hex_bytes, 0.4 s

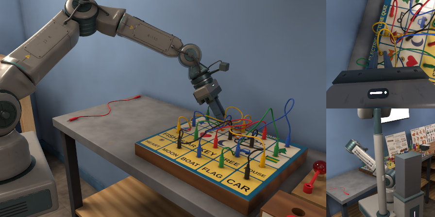R 189 336 838, 48 85 -23, -44 0 -90, 16. Base. Camera 1222, 0 34 94, 100 0 0

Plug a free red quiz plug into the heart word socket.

82A8065FC80E72B805DB9800800800
